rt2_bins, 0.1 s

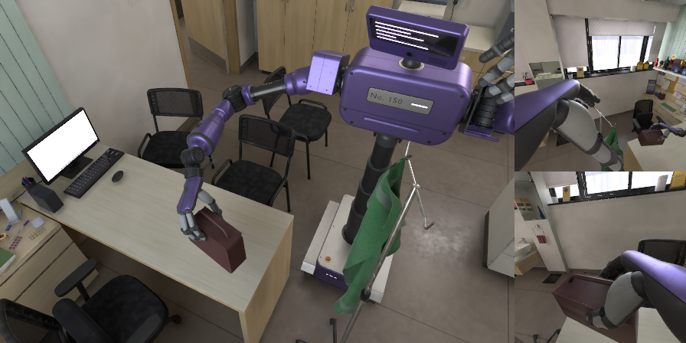R 809 -589 322, 14 64 -76, 99 -13 7, 94, tips 25 22 218, 36 144 220, 7 142 219, -22 139 213, -48 149 191. L 519 190 1134, 13 -59 -80, -99 0 -15, 168, tips 26 19 216, 37 -182 218, 7 -183 219, -22 -184 213, -49 -181 180. Camera 1472 24 1593, -60 -33 -72, -45 89 -3

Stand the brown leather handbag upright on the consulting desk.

0 125 115 115 128 129 126 134 128 128 128 128 128 128 128 128 128 128 128 128 128 128 128 128 128 128 128 128 128 0 128 128 128 128 128 128 128 128 128 128 128 128 128 128 128
